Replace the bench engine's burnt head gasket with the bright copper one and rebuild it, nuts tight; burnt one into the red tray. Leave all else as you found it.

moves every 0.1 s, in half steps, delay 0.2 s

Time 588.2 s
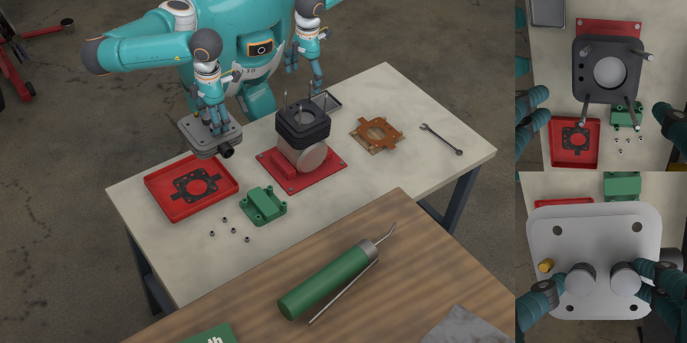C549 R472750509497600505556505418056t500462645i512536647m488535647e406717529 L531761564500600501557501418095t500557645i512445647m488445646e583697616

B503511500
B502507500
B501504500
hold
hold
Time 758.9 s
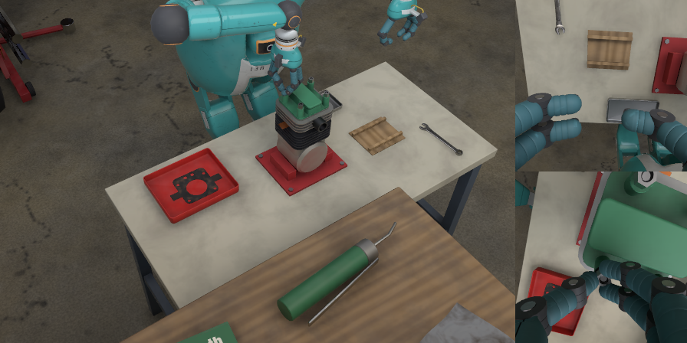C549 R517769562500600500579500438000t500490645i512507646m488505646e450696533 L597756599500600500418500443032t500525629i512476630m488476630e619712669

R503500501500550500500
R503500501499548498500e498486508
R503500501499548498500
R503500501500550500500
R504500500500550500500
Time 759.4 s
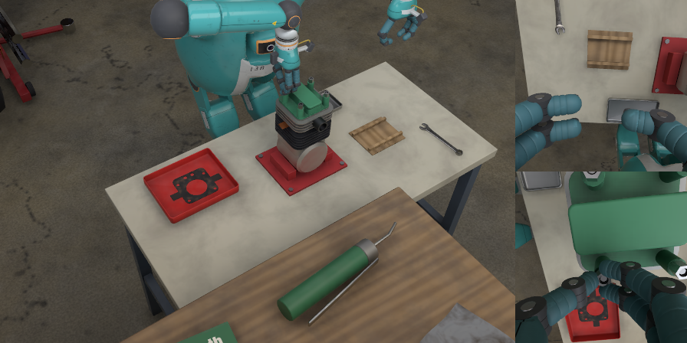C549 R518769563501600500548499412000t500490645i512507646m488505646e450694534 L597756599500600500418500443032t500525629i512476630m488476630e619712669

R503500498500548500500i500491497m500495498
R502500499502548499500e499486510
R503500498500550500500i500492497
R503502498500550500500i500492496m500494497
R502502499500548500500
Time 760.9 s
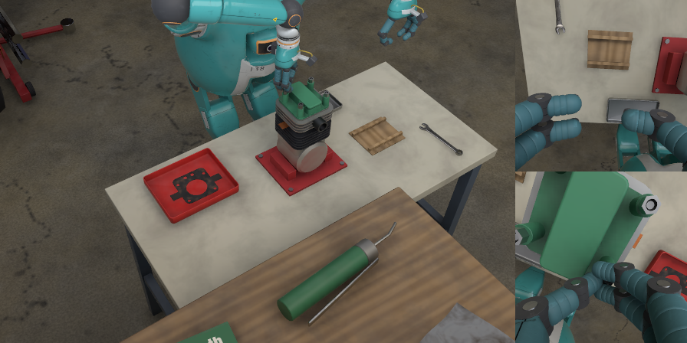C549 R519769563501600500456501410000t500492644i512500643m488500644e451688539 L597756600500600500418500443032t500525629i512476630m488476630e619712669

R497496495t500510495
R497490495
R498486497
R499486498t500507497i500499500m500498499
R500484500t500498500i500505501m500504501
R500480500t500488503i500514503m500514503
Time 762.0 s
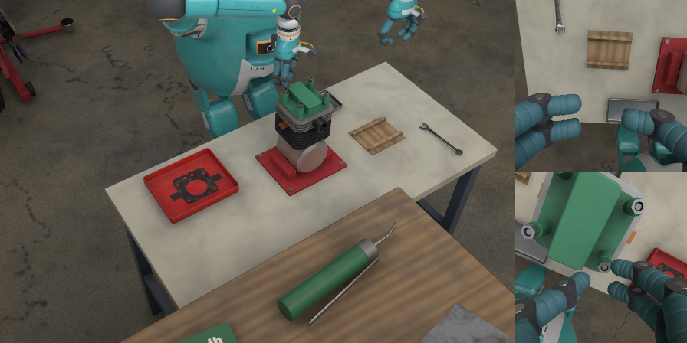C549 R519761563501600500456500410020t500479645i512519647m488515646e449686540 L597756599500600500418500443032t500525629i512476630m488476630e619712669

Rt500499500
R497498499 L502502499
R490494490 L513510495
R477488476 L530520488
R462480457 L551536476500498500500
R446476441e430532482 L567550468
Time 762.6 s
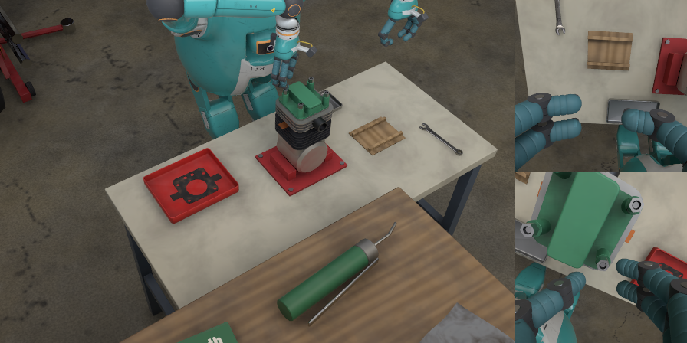C549 R517760561501600500456500410028t500477645i512522647m488522647e445687540 L599758599500600500418500443032t500525629i512476630m488476630e619713669

R429480425 L584564461500498500500
R419488415 L595570457500496500500
R414494411499500503500 L597578456
R414498411 L595580457499498498500
R414500411 L593584458499496498500e502534455
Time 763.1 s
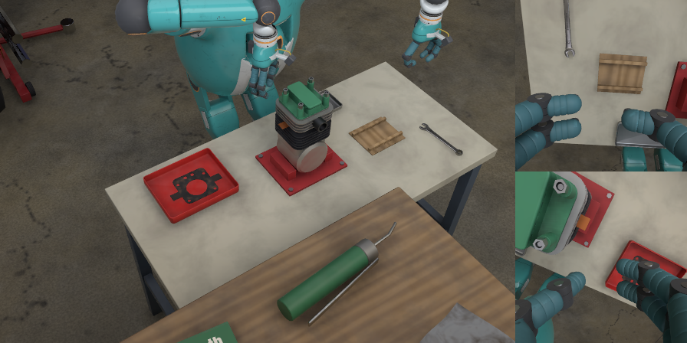C549 R502756545501600500456501410028t500477645i512522647m488522647e427695537 L617771590500600500419500441032t500525629i512476630m488476630e621719665

R415500413499502503500 L592586459
R423498422 L590588460497498499500
R438500436 L586588460497498499500
R457500453 L577580465499496498500
R471500470 L565570469
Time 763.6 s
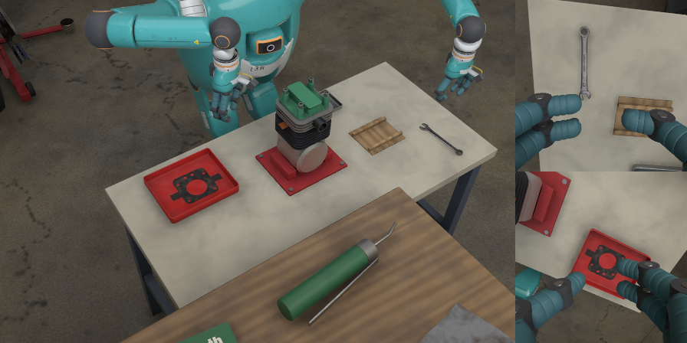C549 R480755522500600500455500410028t500477645i512522647m488522647e408706540 L642794580499600500420500439032t500525629i512476630m488476630e622730651

R485500486 L549550477
L530532485
L516514491
hold
hold
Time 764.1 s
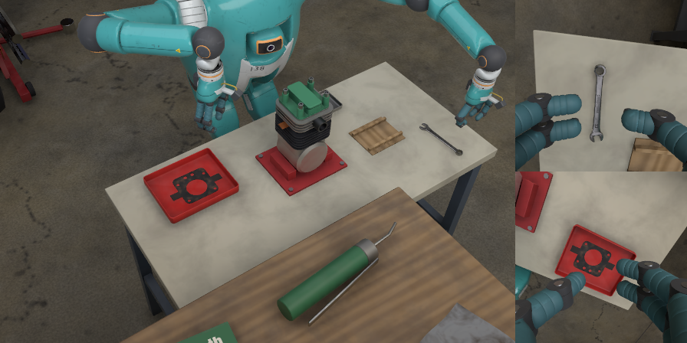C549 R473756515500600500456500410028t500477645i512522647m488522647e404709541 L657810573499600500421500438032t500525629i512476630m488476630e617742636

hold
R502506499 L500508500
R502524496503500501500e504534486 L500528500501500502500e507526500
R501542497e505570476 L498548501e516548507
R499554498e502584476 L498558501503500501500e519558510
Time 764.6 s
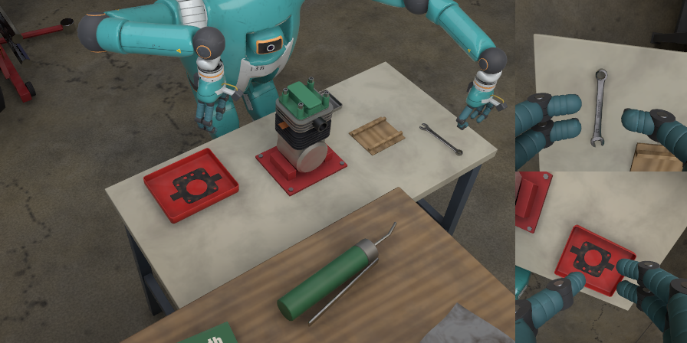C549 R473757514500600500456500410028t500477645i512522647m488522647e404711540 L658813573500600500421500438032t500525629i512476630m488476630e617744634

R500544500500500500500e500572484 L502540499e518548511
R498540501e502566487 L500538500e515548510
R498538501e500564488 L500534500e516548512
R498538501e500566488 L502534499e513548511
R499532503497500499500e503564489 L501528497497500499500e513546511
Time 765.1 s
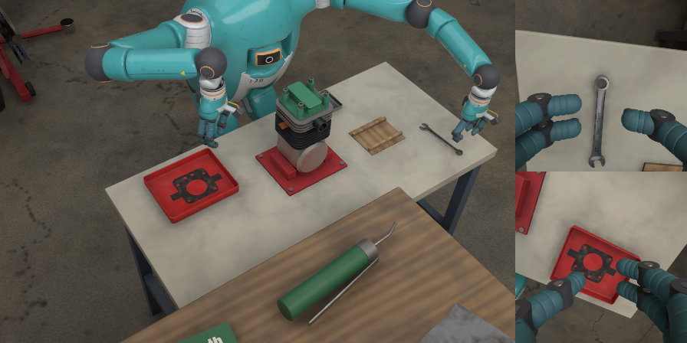C549 R473770514499600501456500410028t500477645i512522647m488522647e405727536 L657826573499600502421500438032t500525629i512476630m488476630e621756637

R499520503e505556488 L502516499e510538510
Re504532491 L502502499e504520507
R500498500
hold
L497504499500500500500
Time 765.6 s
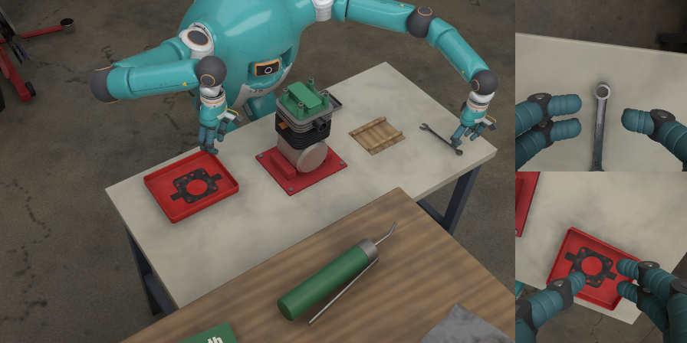C549 R473775515499600500456500410028t500477645i512522647m488522647e405742533 L658830573500600500421500438032t500525629i512476630m488476630e624767639

hold
L500506500t500498500i500501500m500501500
L501520502502500496500t500496499i500503499m500503499
L501534502506500494500t500496500i500504500m500504500
L500544500506500494500t500496498i500503499m500504499
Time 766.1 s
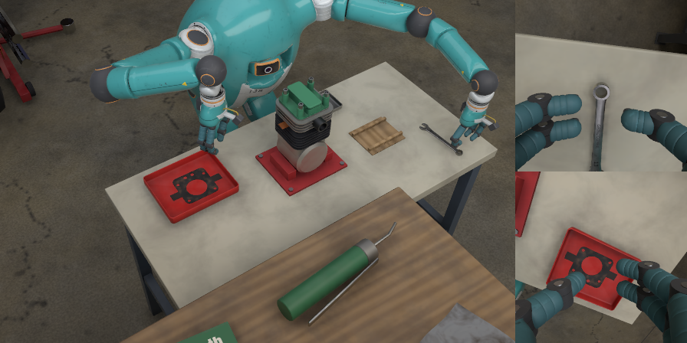C549 R473775515499600500456500410028t500477645i512522647m488522647e405742533 L658831573500600500421500438031t500525629i512477630m488476630e623767639

L500544500504500495500t500501501i500500501m500500501
L500536500t500500499i500501500m500501500
L501528502t500502501i500500501m500500501
L500522500t500499500i500502500m500502500
L500518500t500500501i500500501m500501500
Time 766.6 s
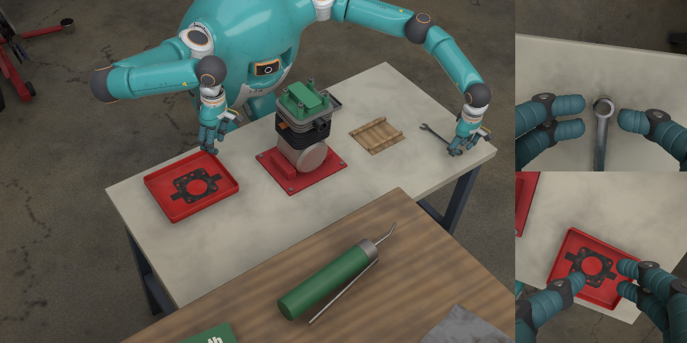C549 R473775515499600500456500410028t500477645i512522647m488522647e405742533 L658841573504600504421506438025t500522629i512480630m488480630e622771637

Lt500499501
Lm500499500
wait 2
L500502500
L500504500
L500506500
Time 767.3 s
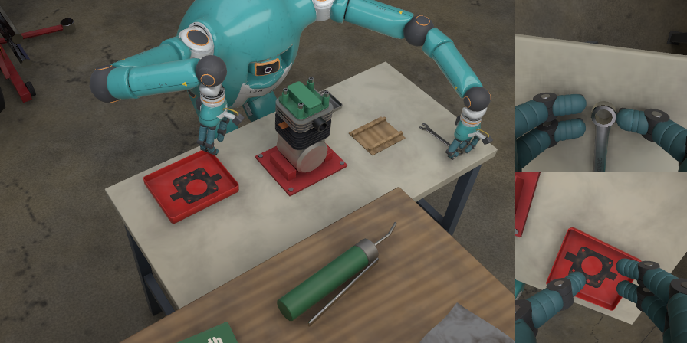C549 R473775515499600500456500410028t500477645i512522647m488522647e405742533 L658844573504600504421506438025t500521630i512480631m488480631e622773637

L500506500
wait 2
L501506502t500496500i500506499m500505500
hold
L501506502i500505500m500505500
Lt500497501i500505500m500505500
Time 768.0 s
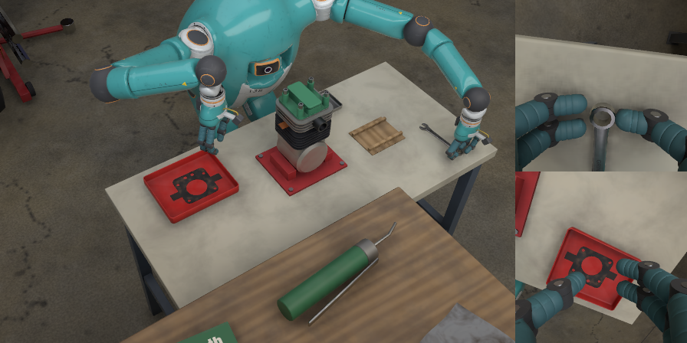C549 R473775515499600500456500410028t500477645i512522647m488522647e405742533 L658844573504600503421505438018t500518629i512483631m488483631e622773637

Li500505500m500505500
Lt500503501i500505500m500501500
Li500502500m500499500
Lt500498499i500501499m500503498
Lt500493497i500503497m500506497
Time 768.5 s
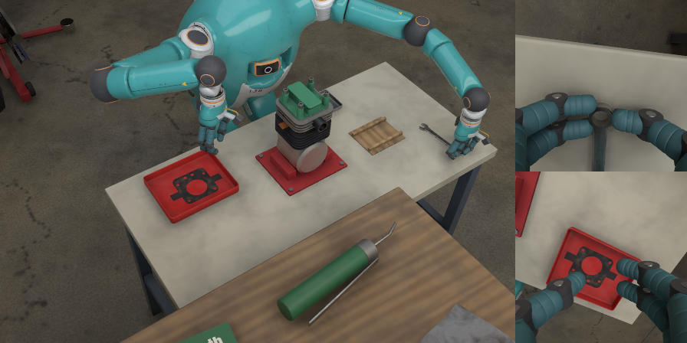C549 R473775515499600500456500410028t500477645i512522647m488522647e405742533 L658844573504600503421505438013t500517629i512489631m488486631e622773637

L500506500t500490496i500506496m500509496
L501506502
Lt500491496i500507496m500509496
L501506502
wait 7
L500496500
L501490502
L501484502
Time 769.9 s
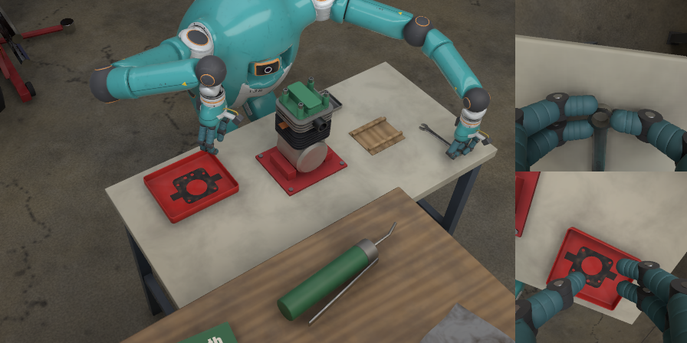C549 R473775515499600500456500410028t500477645i512522647m488522647e405742533 L658845573504600504421505438011t500516628i512489630m488487630e622773636

L500482500
L499480498
L499480498
L500476500
L500474500
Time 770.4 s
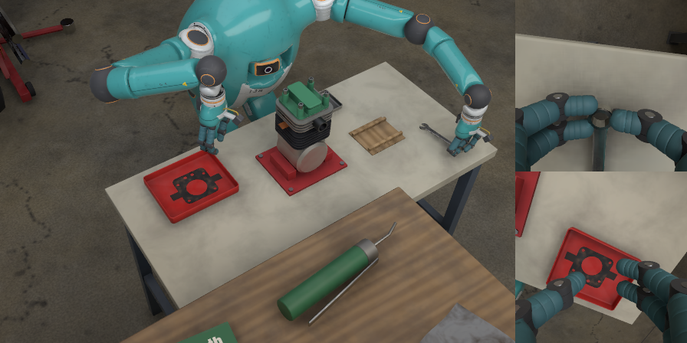C549 R473775515499600500456500410028t500477645i512522647m488522647e405742533 L658840573504600504421506438011t500515628i512489630m488487631e623771637

L500472500
L498474501
L500484500
L500494500
L500500500503500501500
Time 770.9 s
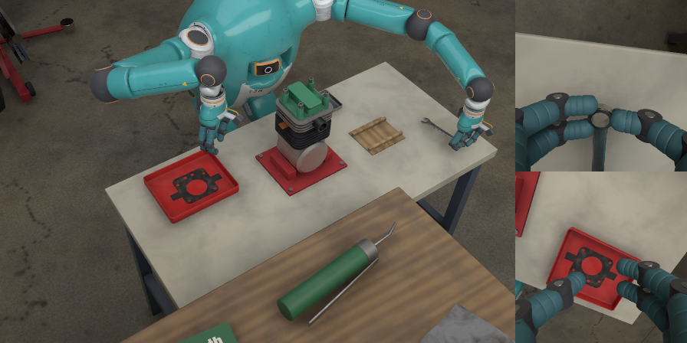C549 R473775515499600500456500410028t500477645i512522647m488522647e405742533 L658834573504600504422506438011t500515628i512489630m488487631e623768638

hold
hold
L500484500t500490495i500508496m500511494
L498466501t500489494i500509495
L497444502499500503500m500512493
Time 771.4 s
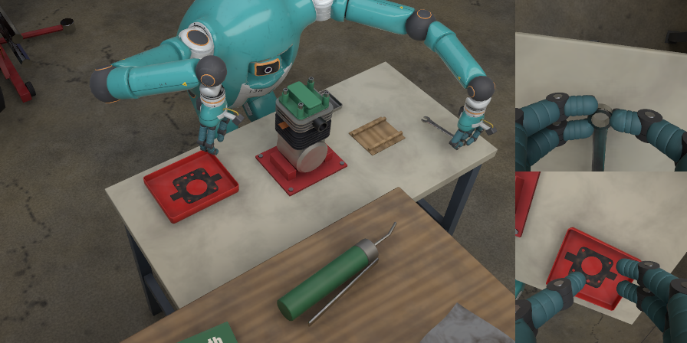C549 R473775515499600500456500410028t500477645i512522647m488522647e405742533 L658834573504600505422506438011t500515628i512489630m488487631e623768637

L492426502
L482408505502500503500
L468398509
L461394513502500503500
R500500500 L460394514
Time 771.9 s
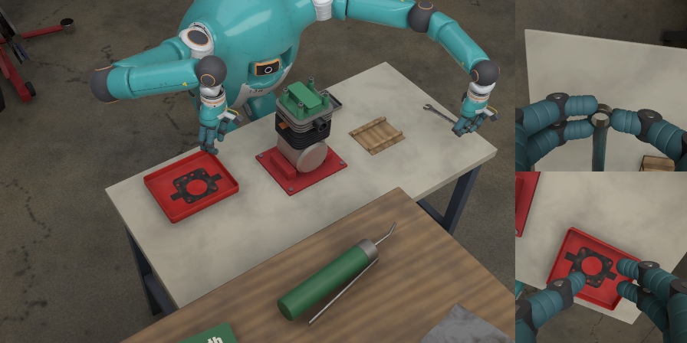C549 R473775515499600500456500410028t500477645i512522647m488522647e405742533 L656817574502600505421505438011t500515628i512489630m488487631e623761639

L460394514502500503500
L460394514503500505500
L459394512e489440504
L457396513502500503500e484424504
L455396514502498503500e480422505
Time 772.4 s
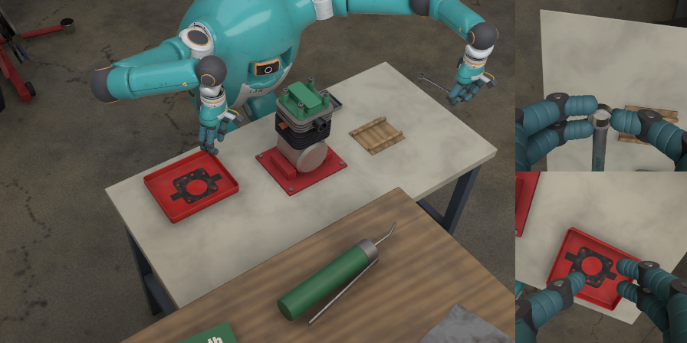C549 R473775515499600500456500410028t500477645i512522647m488522647e405742533 L644786577499600506421503438011t500515628i512489630m488487631e623745643

L449400515502490503500e477428508
L433418520504468502500e479434519
L418442526505446501500e480440534
L410470528504430500500e490458538
L408492528504420500500e496478537
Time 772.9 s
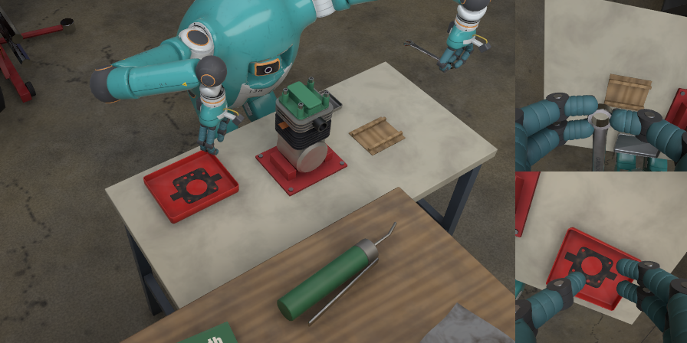C549 R473775515499600500456500410028t500477645i512522647m488522647e405742533 L631762581497600507428503430011t500515628i512489630m488487631e618729646

L408502528506418499500e497486532
L409504527506416499500
L409504527507416496500
L410506528507416496500
L409504527507416496500
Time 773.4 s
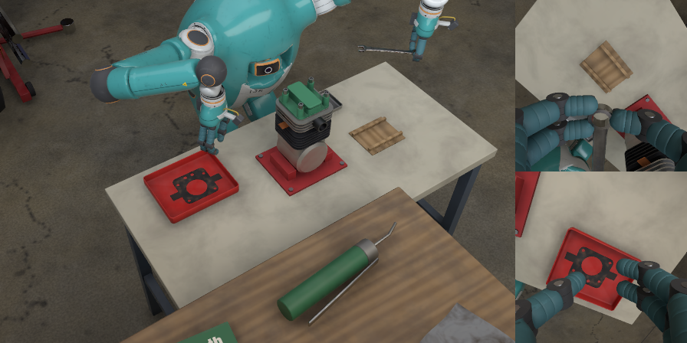C549 R473775515499600500456500410028t500477645i512522647m488522647e405742533 L607759588495600508491507401011t500515628i512489630m488487631e616722655

L408504528506416499500
L409504527506416499500i500509496m500512492e494488501
L409502527508416498500e495490496
L411502526510418497500e495492487
L417504524509422495500e496498481
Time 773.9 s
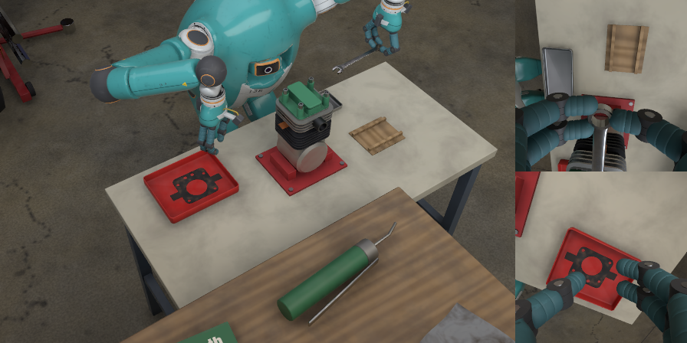C549 R473775515499600500456500410028t500477645i512522647m488522647e405742533 L582760596493599509563511423011t500515628i512489630m488487631e615718658

L430504522507434496500e496500481
L445504517506448499500e497500483
L465508511503466501500e500502488
L480514505501482502500
L492512502500492500500
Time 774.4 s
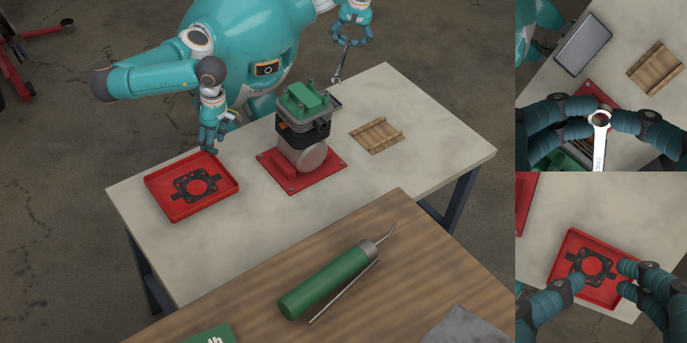C549 R473775515499600500456500410028t500477645i512522647m488522647e405742533 L562761602491599510597511477011t500515628i512489630m488487631e613716654

hold
hold
hold
L489504502498496501500
L477508504498494501500
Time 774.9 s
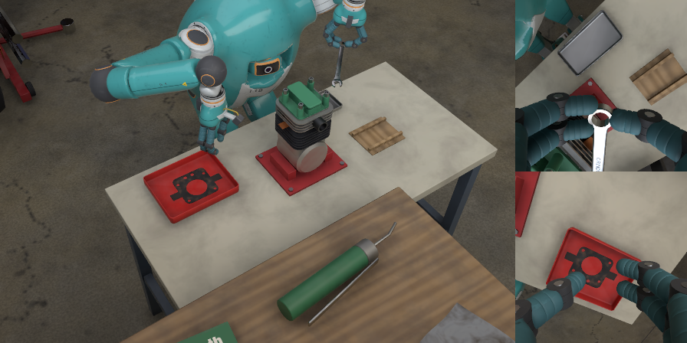C549 R473775515499600500456500410028t500477645i512522647m488522647e405742533 L559763603490599510598511485011t500515628i512489630m488487631e613717653

L470510504499494498500e496498484
L467510503499492498500e496504477
L467512503498492501500e497504479
L471510503498494501500
L482504497498496501500
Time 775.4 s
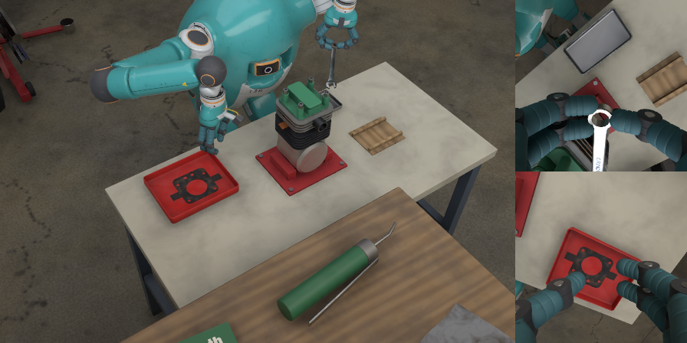C549 R473775515499600500456500410028t500477645i512522647m488522647e405742533 L552765603490599509599511491011t500515628i512489630m488487631e612717650

L489502493
L494500494
hold
hold
hold
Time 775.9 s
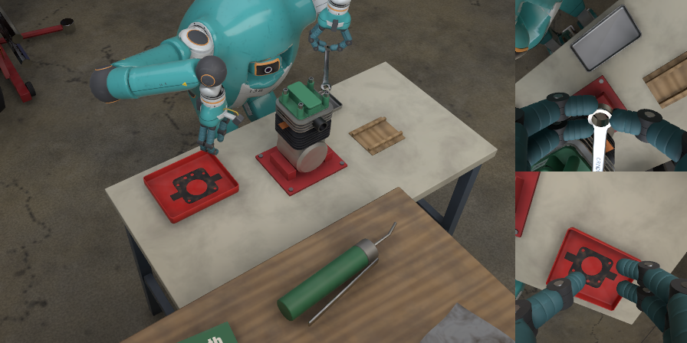C549 R473775515499600500456500410028t500477645i512522647m488522647e405742533 L548766602489599508599511494011t500515628i512489630m488487631e611716646

L501498497
L500498493
L500500488
L500500488
L500500488
L500500488500500500500
L502500487
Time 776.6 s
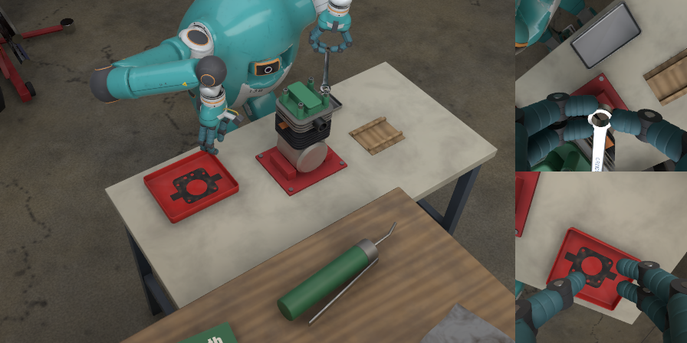C549 R473775515499600500456500410028t500477645i512522647m488522647e405742533 L548766600489599508599511494011t500515628i512489630m488487631e611716645

L502498487
L499500491
L500500496
hold
hold
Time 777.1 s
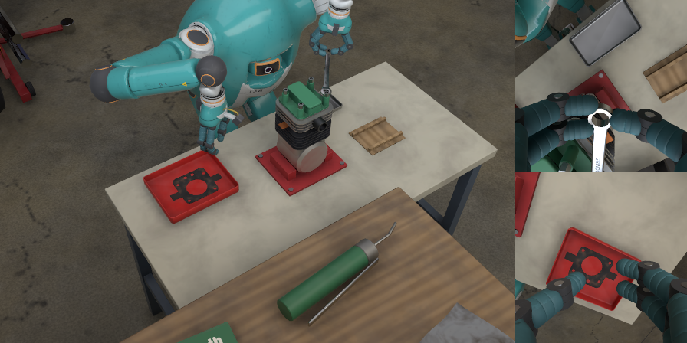C549 R473775515499600500456500410028t500477645i512522647m488522647e405742533 L549766598489599508599511494011t500515628i512489630m488487631e610716643

hold
L511500498500508500500
L521500497500518500500
L528500496500522500500
L528500496500522500500
L527500494499520498500
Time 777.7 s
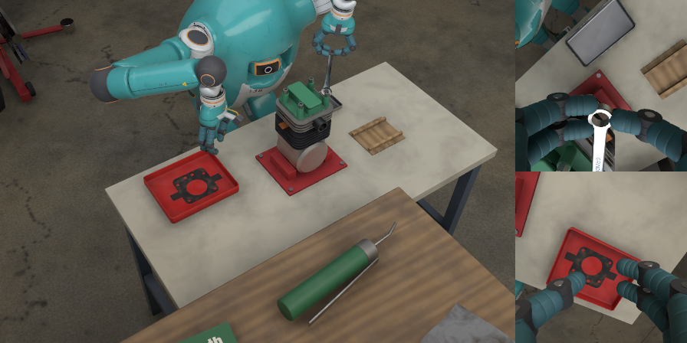C549 R473775515499600500456500410028t500477645i512522647m488522647e405742533 L552766597490599509598511485011t500515628i512489630m488487631e611717643

L527498494499520498500
L526498492500522500500
L524500493500520500500
L516500496500512500500
Li500508496m500513491
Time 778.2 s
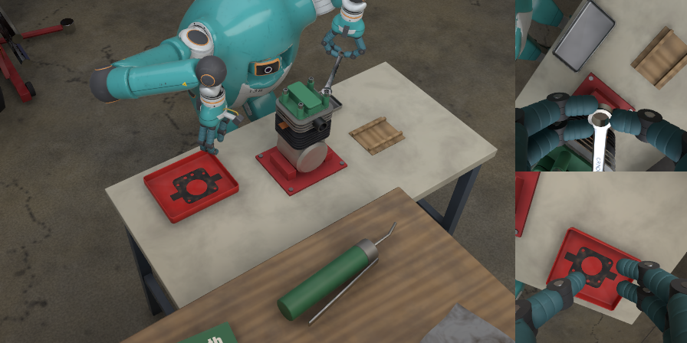C549 R473775515499600500456500410028t500477645i512522647m488522647e405742533 L559766595492599511593511465011t500515628i512489630m488487631e614721644

hold
hold
L513500495497512499500
L525500488497522499500
L532500484500526500500
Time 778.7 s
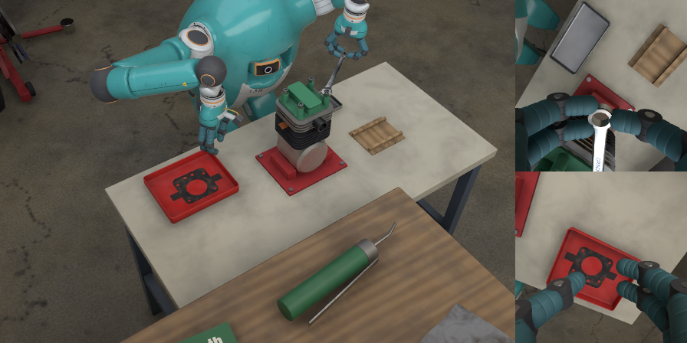C549 R473775515499600500456500410028t500477645i512522647m488522647e405742533 L561766594493599511591511460011t500515628i512489630m488487631e614722644

L531500482500528500500
L528500481500528500500e501506495
L528500480498528501500e499504494
L528500477498528501500
L527500475500528500500
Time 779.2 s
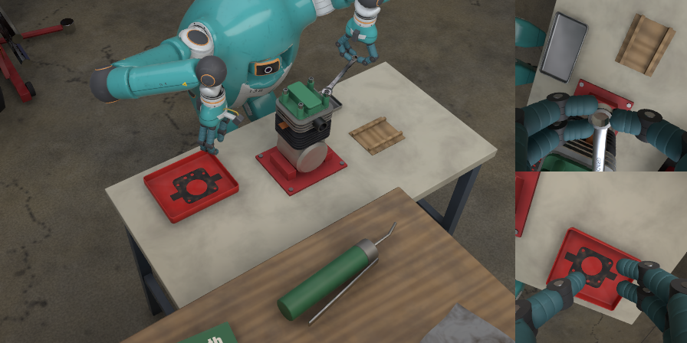C549 R473775515499600500456500410028t500477645i512522647m488522647e405742533 L569767590495599512580511441011t500515628i512489630m488487631e615724642

L525500474499528498500
L522500474499528498500
L521500472498526501500e495498487
L520500470498526501500e490490487
L519498468498528501500e489490485
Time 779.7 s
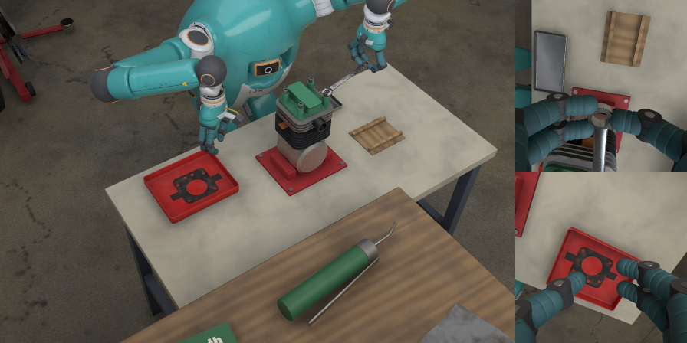C549 R473775515499600500456500410028t500477645i512522647m488522647e405742533 L576767583499599513560511421011t500515628i512489630m488487631e614726638

L516500468500528500500e488492484
L515500466500528500500e486488483
L512500465500528500500e486492480
L511500466498528501500
L508500466498528501500
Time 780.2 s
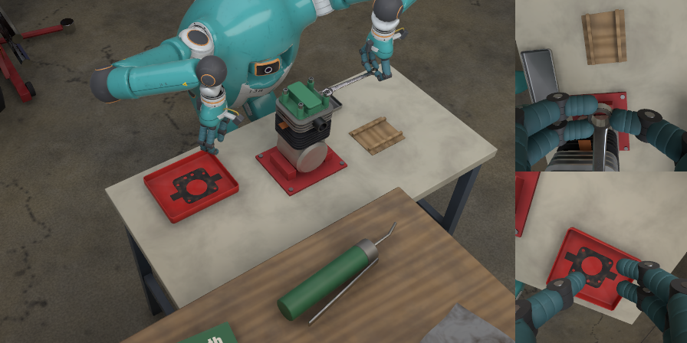C549 R473775515499600500456500410028t500477645i512522647m488522647e405742533 L581767576501599513540512409011t500515628i512489630m488487631e612724635

L507500464498528501500e486498476
L504500463498528501500e480486477
L501498462498528501500
L500498463500528500500
L499502462500528500500
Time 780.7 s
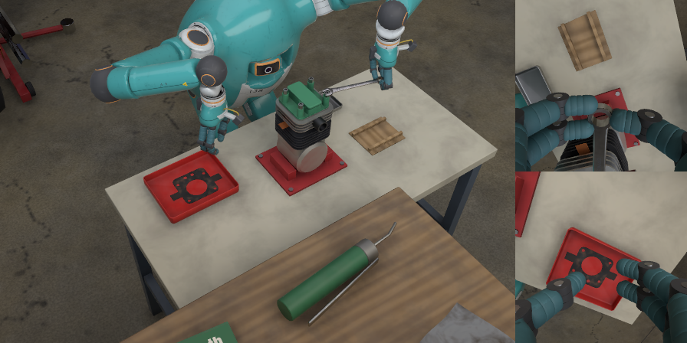C549 R473775515499600500456500410028t500477645i512522647m488522647e405742533 L584767567504599512516511402011t500515628i512489630m488487631e608723629

L497500463498528501500
L494500462498528501500
L492500463500528500500e475494473
L490500462500528500500e472488475
L487498466498526501500e474490475
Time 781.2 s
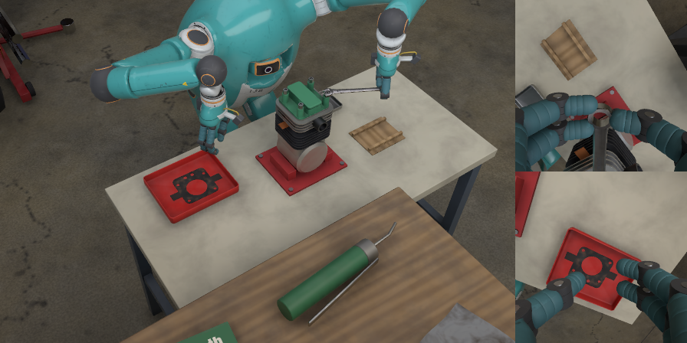C549 R473775515499600500456500410028t500477645i512522647m488522647e405742533 L584767557507599511491511401011t500515628i512489630m488487631e604724621

L490500478498516501500
L492500491
L494500497500502500500
hold
L493500495501502502500
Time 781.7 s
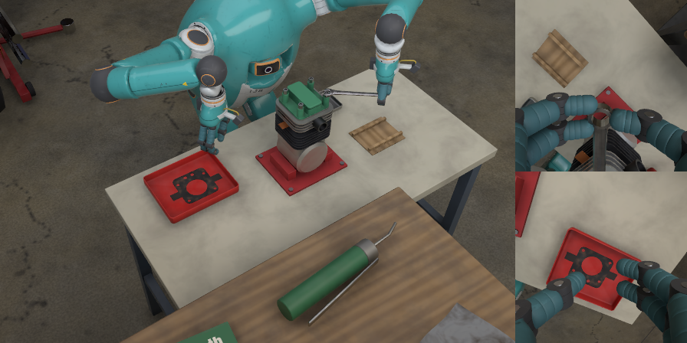C549 R473775515499600500456500410028t500477645i512522647m488522647e405742533 L584767552509599509477511403011t500515628i512489630m488487631e599722617

L489500485499512503500
L484500472498522501500
L481500467500526500500
L480500465501526502500
L477500465501528502500
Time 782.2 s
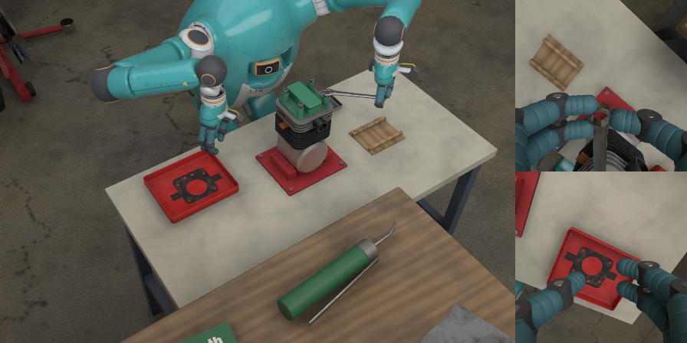C549 R473775515499600500456500410028t500477645i512522647m488522647e405742533 L583767548510599509467511406011t500515628i512489630m488487631e598723615

L477500467500528500500
L473500469498528501500
L471500470499526503500
L470502471501526502500
L468502472501528502500
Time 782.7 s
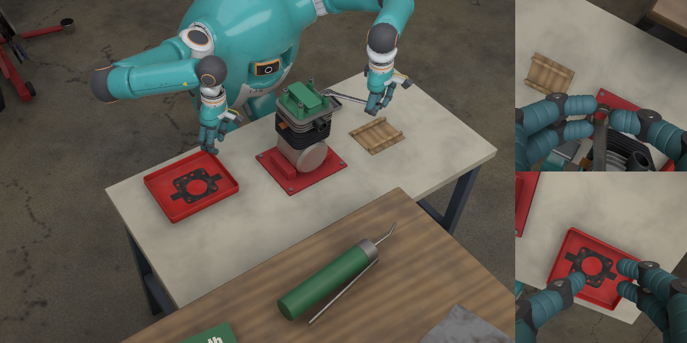C549 R473775515499600500456500410028t500477645i512522647m488522647e405742533 L579767540511599506445512417011t500515628i512488631m488487631e591724608

L465500472501528502500
L464500474500528500500
L463500475498528501500
L462500478499528503500
L460500479501528502500
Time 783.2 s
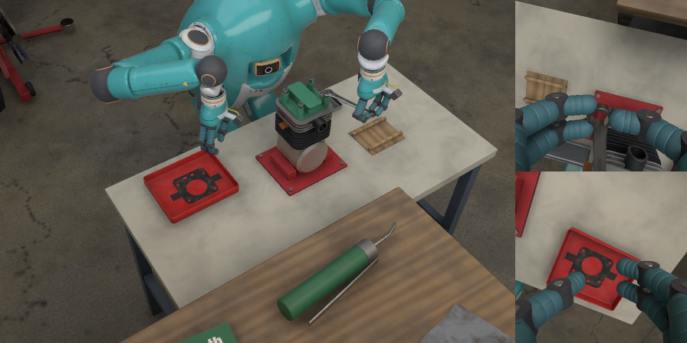C549 R473775515499600500456500410028t500477645i512522647m488522647e405742533 L574767533513599504427512433011t500515628i512488631m488486631e584726602

L459500480501528502500
L455500482501528502500
L453500483501528502500
L453500486501528502500
L455500489500526500500
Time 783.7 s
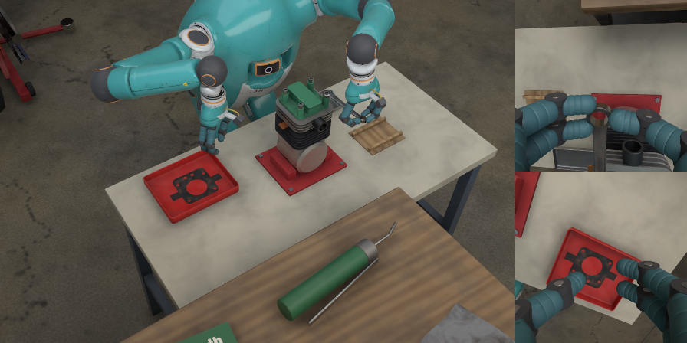C549 R473775515499600500456500410028t500477645i512522647m488522647e405742533 L567767527513599502413512452011t500514628i512488631m488486631e577727597

L465500495500518500500
hold
Lt500491495i500511495m500515490
hold
L483500503501502502500
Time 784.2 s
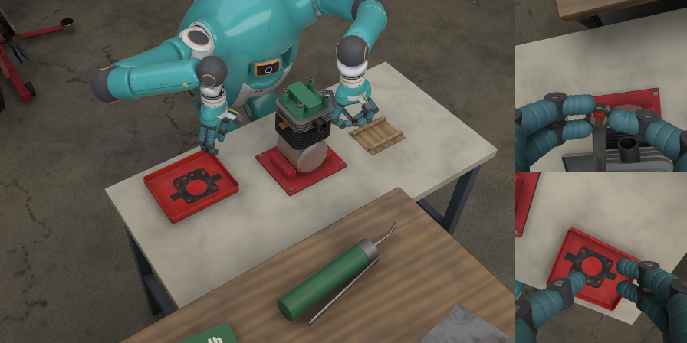C549 R473775515499600500456500410028t500477645i512522647m488522647e405742533 L562768525513599500407512465011t500514628i512487631m488486631e573727595

L480500502501504502500
L475500501501508502500
L472500500501510502500
L472500500501510502500
L472500500501510502500
L473500502501510502500
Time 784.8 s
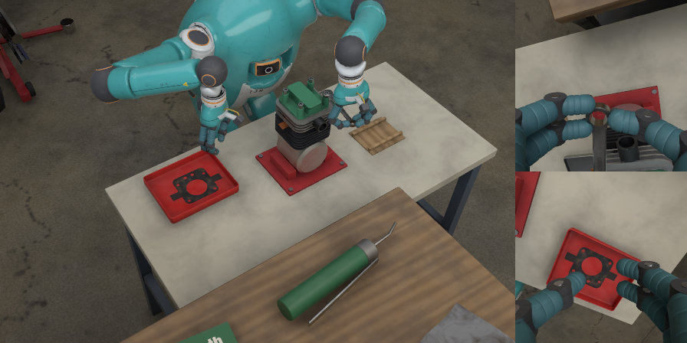C549 R473775514499600500456500410028t500477645i512522647m488522647e405742533 L560768524513599499406512469011t500514629i512487631m488486631e572727595

L473500502501510502500
L473500502501510502500
L471498503500510500500
L471498503502508499500
L471500503503510501500
